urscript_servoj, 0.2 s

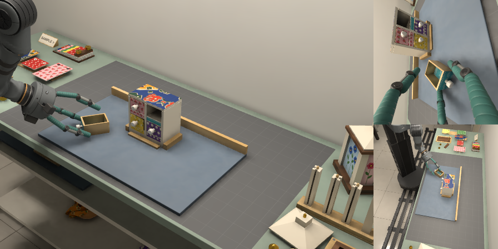R joints -46 78 89 123 -1 -99 -139, 578 44 52, 82 11 -56, -17 -89 -42, 87. Torso joints 905. Base. Camera 557 -1235 864, 22 81 -54, 97 -22 5
servoj([-0.8044, 1.3545, 1.5532, 2.1460, -0.0240, -1.7308, -2.4226])
rq_move(83)
set_torso([0.905])
set_base([0.000, 0.000, 0.0000])

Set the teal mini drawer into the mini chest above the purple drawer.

rq_move(134)
